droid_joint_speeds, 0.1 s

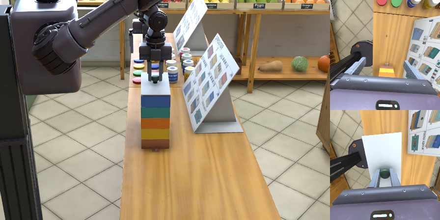R joints 126 9 -110 107 -66 30 107, 395 20 235, 0 0 -100, 99 -15 0, 26. L joints 141 58 -130 121 -82 23 -134, 407 279 247, 0 0 -100, 99 -15 0, 110. Torso joints 770. Base. Camera 137 -1403 840, 18 87 -45, 98 -20 2

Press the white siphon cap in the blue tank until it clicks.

[0.10, -0.06, -0.13, 0.00, 0.17, 0.06, 0.07, 0.62, -0.01, 0.00, -0.01, 0.00, 0.01, -0.01, 0.00, 0.00, 0.005, 0.000, 0.000, 0.00]
